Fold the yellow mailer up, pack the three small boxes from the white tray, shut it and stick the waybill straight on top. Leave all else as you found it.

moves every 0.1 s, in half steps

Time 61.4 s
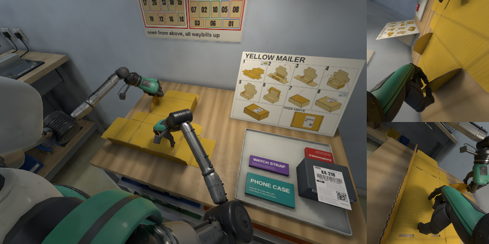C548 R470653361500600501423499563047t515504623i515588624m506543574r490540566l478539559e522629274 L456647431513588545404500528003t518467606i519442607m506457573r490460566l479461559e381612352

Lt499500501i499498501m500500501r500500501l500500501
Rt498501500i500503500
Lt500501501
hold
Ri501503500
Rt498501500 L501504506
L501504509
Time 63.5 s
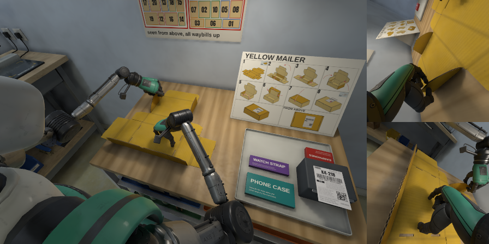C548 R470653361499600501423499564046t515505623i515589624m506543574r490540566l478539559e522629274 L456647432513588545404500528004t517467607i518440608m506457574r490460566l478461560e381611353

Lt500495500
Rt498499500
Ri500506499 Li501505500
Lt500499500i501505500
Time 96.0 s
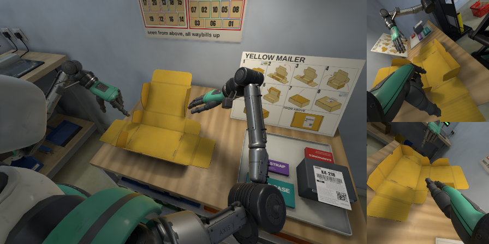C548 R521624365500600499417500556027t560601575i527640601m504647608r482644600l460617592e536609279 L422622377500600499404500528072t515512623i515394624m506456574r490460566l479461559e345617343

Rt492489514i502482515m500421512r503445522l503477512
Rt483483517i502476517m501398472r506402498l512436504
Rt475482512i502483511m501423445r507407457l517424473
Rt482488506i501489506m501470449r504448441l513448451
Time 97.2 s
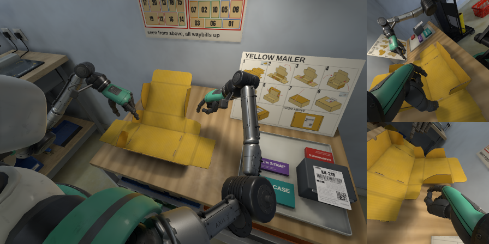C548 R524632377502600503422500562000t533578594i529610621m505540564r490537559l478537555e532609285 L437624371499600499404500529051t515497624i515407625m506456574r490460566l479461559e355619346

R506518529 L559518477t500498500i500501501
L543528482t500492499i500505501m500500499r500500499
L532544487t498499500i500503499m500501500r500500501
R499500498502500499500 L524562492t499501500i500502498m500501500
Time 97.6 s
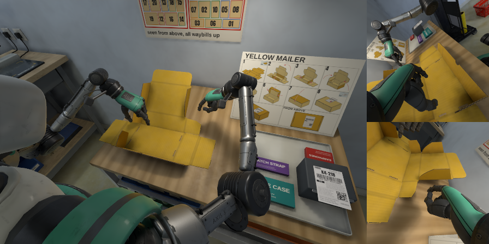C548 R525635381504600505424500565000t533578594i529610621m505540564r490537559l478537555e531609287 L447630367499600499404500529043t515492623i515412626m506456574r490460566l479461559e361621345

R500500500 L514578496r500500501
L508590497
L502596499t501501500m500499500
L500584500t500501500
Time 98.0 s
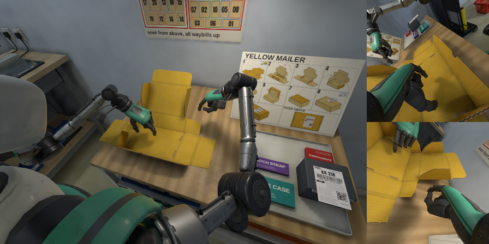C548 R525635381504600506424500565000t533578594i529610621m505540564r490537559l478537555e531610287 L450648367500600499404500528046t514495624i515411624m506457574r490460566l479461559e359627340

L499556498
L499528498
L497522499501500502500
L498524501
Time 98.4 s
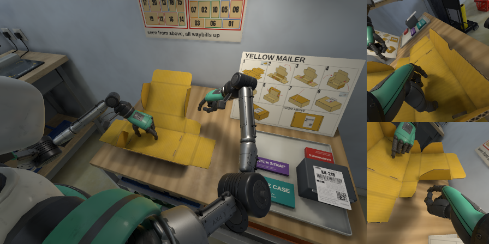C548 R525634380504600506424499565000t533578594i529610621m505540564r490537559l478537555e531609286 L450654366500600500404500528048t514497623i514412624m506456574r490460566l479461559e358629338

Lt500499500i501499501
hold
Lt500498500
Lt499498499
Li501498500
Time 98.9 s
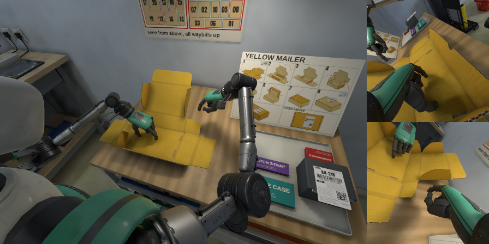C548 R524634381504600506424499565000t533578594i529610621m505540564r490537559l478537555e531610287 L450654367501600500404501528048t515497623i515411624m506456574r490460566l479461559e358629338

hold
R503500505 Lt499498500
hold
R503502505
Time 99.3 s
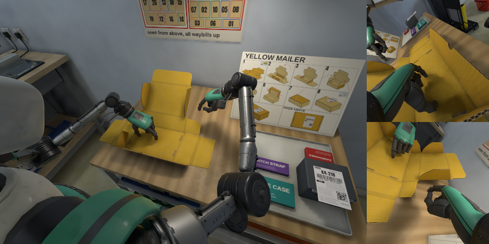C548 R525634381504600506424499565000t533578594i529610621m505540564r490537559l478537555e531609287 L450654367501600500404501528048t515496623i515410624m506456574r490460566l479461559e358629338

R502502503 Li500499501
Lt498498500
hold
L499526498
hold
L500528500
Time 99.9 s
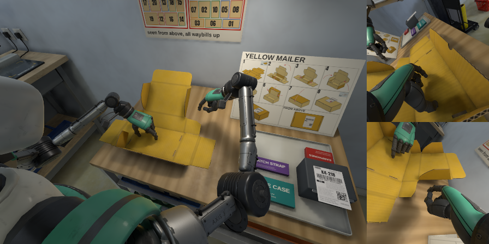C548 R525634381504600506424499565000t533578594i529610621m505540564r490537559l478537555e531609287 L450654367501600500404501528048t514496623i515411624m506456574r490460566l479461559e358629338

hold
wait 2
R502506503
R500530504498498501500
R499556506498496501500 Lt498497500
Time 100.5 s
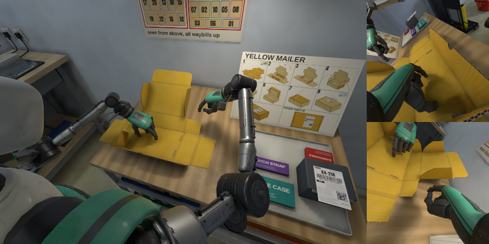C548 R524638381504600505423500564000t533578594i529610621m505540564r490537559l478537555e530610287 L450654367501600500404501528048t514496623i515411624m506456574r490460566l479461559e358629338

R495572508498496501500
R494566501497496502500
R488538472493494504500
R480504442492492505500
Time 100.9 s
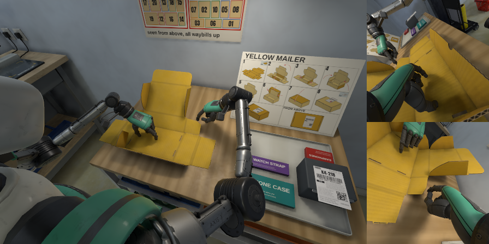C548 R522648377502600502420500561000t533578594i529610621m505540564r490537559l478537555e529614285 L450654367501600500404501528048t515496623i515411624m506456574r490460566l479461559e358629338

R480480426493494504500 Li500498500
R479472421497500502500
R469488420498510501500
R455504424498522501500i502498500e525512407
